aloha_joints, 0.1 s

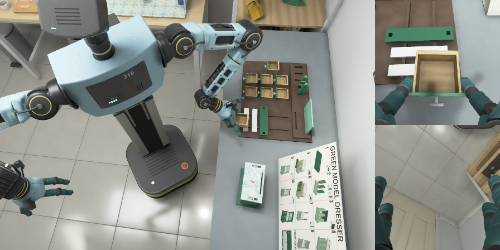R joints 46 102 -26 131 -70 99 125, 314 -355 438, 0 0 -100, 0 100 0, 112, tips 19 -66 131, 19 66 131, -19 66 131, -19 -66 131. L joints 22 76 -97 126 -15 -91 -126, 253 412 109, 45 61 -64, 80 -60 -1, 112, tips 19 92 115, 19 -92 115, -19 -36 133, -19 34 133. Torso joints 862. Base. Camera 674 15 1261, -40 13 -91, 46 88 -7
[0.377, 1.318, -1.688, 2.206, -0.256, -1.585, -2.194, 1.00, 0.019, 0.092, 0.115, 0.019, -0.092, 0.115, -0.019, -0.036, 0.133, -0.019, 0.034, 0.133, 0.795, 1.785, -0.453, 2.290, -1.222, 1.731, 2.190, 1.00, 0.019, -0.066, 0.131, 0.019, 0.066, 0.131, -0.019, 0.066, 0.131, -0.019, -0.066, 0.131, 0.862, 0.000, 0.000, 0.000]

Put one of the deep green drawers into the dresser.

[0.453, 1.147, -1.626, 2.152, -0.171, -1.667, -2.307, 1.00, 0.019, 0.091, 0.116, 0.019, -0.092, 0.115, -0.019, -0.019, 0.130, -0.019, 0.017, 0.130, 0.795, 1.786, -0.454, 2.289, -1.221, 1.730, 2.189, 1.00, 0.019, -0.066, 0.131, 0.019, 0.066, 0.131, -0.019, 0.066, 0.131, -0.019, -0.066, 0.131, 0.862, 0.000, 0.000, 0.000]
